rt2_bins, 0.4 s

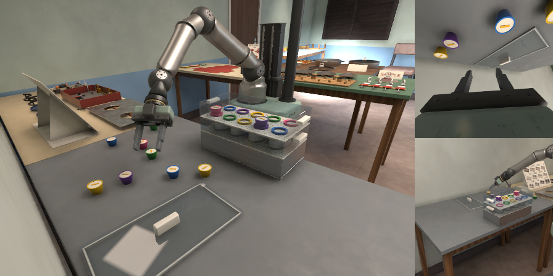R 775 141 124, 61 44 -66, -58 81 0, 55. Base. Camera 1042 649 405, -64 -64 -43, -69 72 -4

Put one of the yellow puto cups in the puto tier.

0 196 85 96 125 133 92 129 128 128 128
